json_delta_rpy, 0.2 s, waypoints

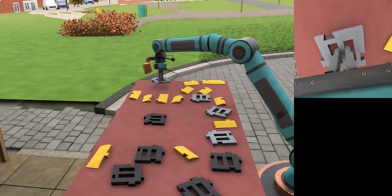R 883 -404 856, 0 0 -100, -54 84 0, 13. Base. Camera 468 1278 1407, 27 -89 -37, -96 -28 -4

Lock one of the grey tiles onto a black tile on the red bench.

{"arm": {"position": {"x": -15.5, "y": 71.4, "z": 13.1}, "rotation": {"roll": 0.0, "pitch": 0.0, "yaw": -5.5}, "grip": 0.00}}
